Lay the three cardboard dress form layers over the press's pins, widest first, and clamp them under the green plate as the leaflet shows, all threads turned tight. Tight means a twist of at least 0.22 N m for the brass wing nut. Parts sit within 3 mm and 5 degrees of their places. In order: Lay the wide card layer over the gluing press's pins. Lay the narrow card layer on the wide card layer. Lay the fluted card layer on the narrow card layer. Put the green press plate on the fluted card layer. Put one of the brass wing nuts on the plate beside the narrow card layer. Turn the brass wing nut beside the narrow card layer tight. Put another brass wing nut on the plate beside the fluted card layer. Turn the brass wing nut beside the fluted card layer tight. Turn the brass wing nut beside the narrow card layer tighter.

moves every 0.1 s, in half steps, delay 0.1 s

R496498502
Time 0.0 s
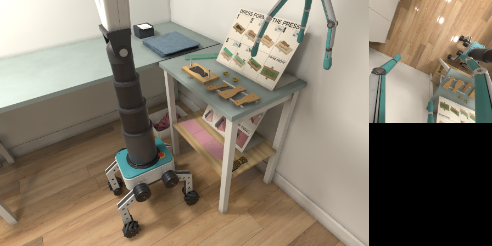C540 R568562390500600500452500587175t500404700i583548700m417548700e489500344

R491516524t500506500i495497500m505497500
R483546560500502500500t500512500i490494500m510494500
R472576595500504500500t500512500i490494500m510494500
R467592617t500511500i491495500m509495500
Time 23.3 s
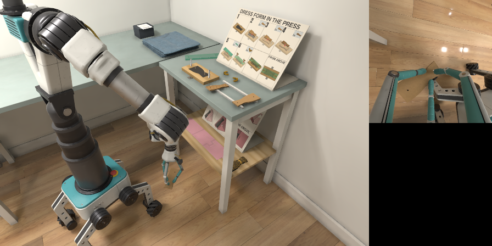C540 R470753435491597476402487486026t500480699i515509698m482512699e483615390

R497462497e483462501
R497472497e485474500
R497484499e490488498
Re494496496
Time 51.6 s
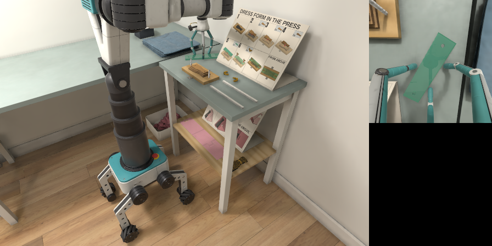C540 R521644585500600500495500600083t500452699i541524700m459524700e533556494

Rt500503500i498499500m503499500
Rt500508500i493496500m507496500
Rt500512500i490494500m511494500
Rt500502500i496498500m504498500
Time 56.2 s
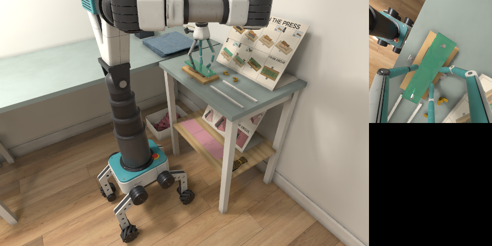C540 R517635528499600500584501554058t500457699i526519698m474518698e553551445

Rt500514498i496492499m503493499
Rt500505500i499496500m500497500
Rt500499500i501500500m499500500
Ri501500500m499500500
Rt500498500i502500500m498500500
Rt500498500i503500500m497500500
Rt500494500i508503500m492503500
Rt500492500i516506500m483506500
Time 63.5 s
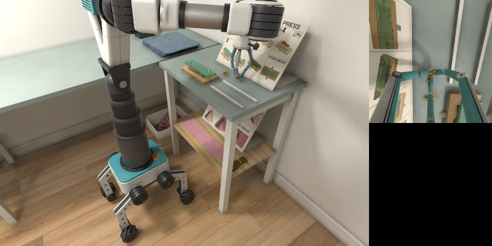C540 R562637506500600500400500500012t500488699i511507699m490506699e552548416

R418436508500624500500e500478500
R397458508500632500500e501484502
R384480510498634501500
R382492510498634501500
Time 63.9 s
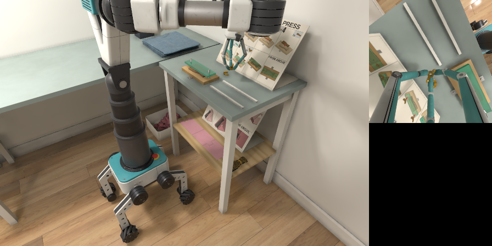C540 R548628508500600500423500564012t500488699i511507699m490506699e552545417

R386496509500628500500
R397498508500614500500
R419498505501590502500i489490495
R451498504501554502500
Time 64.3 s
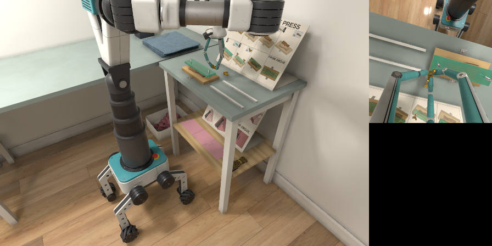C540 R528628509501600500490500599012t500488699i511507699m490506699e553548422

R477498502501526502500
hold
hold
hold
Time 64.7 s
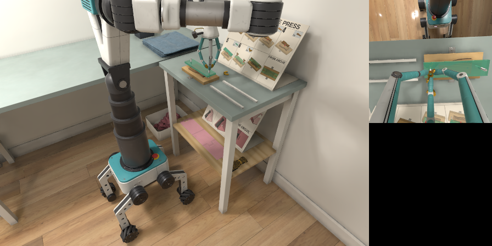C540 R526628509500600500501500600012t500487699i511506699m490506699e553548422

R498500501
R500504500m510492496
R500508500e498498501
R498510501
R498516501
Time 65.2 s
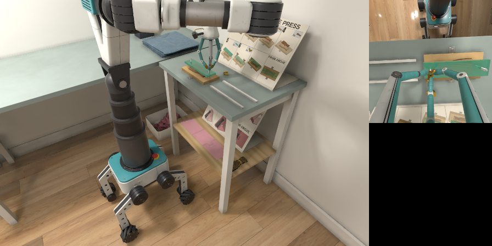C540 R526629509500600500501500600012t500487699i511507699m490506699e553548422

R496520502
R498516501
Rt500506499i493492497m505495498
hold
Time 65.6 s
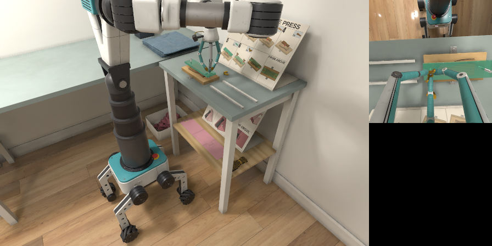C540 R526632509500600500501500600012t500487699i511507699m490506699e553550422

Rt500507498
R497498499
hold
Rt500504499i496496498m503498499
Rt500499500i500499500m500499500
Ri501500500m499500500
Rt500498500i502500500m498500500
Rt500498500i502501500m498501500
Rt500498500m498501500
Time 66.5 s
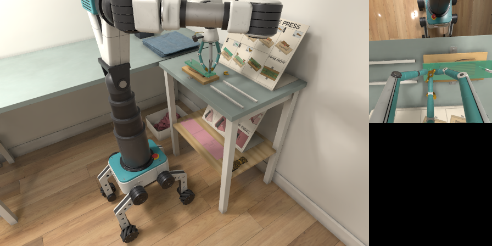C540 R526632509500600500501500600019t500484699i513509699m487507699e553550422

Ri502500500
hold
R496496502499524498500t500501500i500499500m501499500
R496490500499566498500
R496488500499602498500
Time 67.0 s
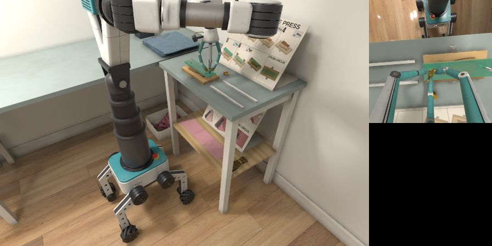C540 R526632509500600500514500599019t500484699i514508699m487508699e553550422

R496490500500624500500e499506492
R496494500500632500500m500497499e499504494
R497496499500634500500m500495499
R497496499500634500500m500494498
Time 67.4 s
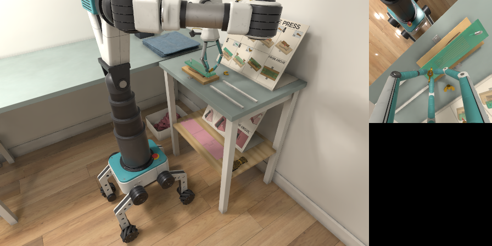C540 R526631509500600500577500564019t500484699i514508699m488511699e553551422

R497496499500634500500m500493498
R496496500500634500500t500494500i504503500m494496499e498508495
R496498500500636500500t500488500i510506500m487500499
R496498500499612498500t500484500i514508500m480505499
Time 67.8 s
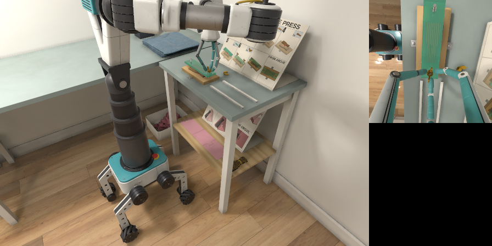C540 R526631509500600500600500491027t500478699i517510699m484510698e553553422

R496498500499570498500t500483500i516509500m474509500
R496498500t500483500i516509500m473512499
R496498502500510500500m490509501
Rm501504501
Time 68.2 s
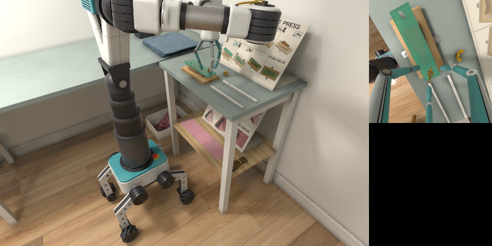C540 R526631509500600499592500461077t500457699i536521699m455522698e553554422

hold
R500496500501500502500
R514490502506500515500
R530484504514500531500
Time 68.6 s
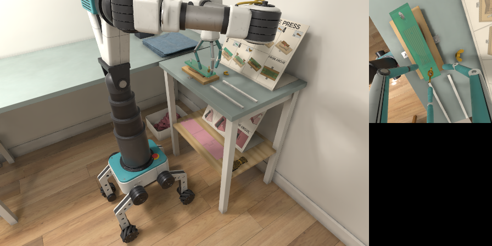C540 R526630509498600500592502461076t500456699i538522699m461522699e553554421

R540486496520500546500
R538496488524500555500
R530508484524500555500
R524516485524502549500
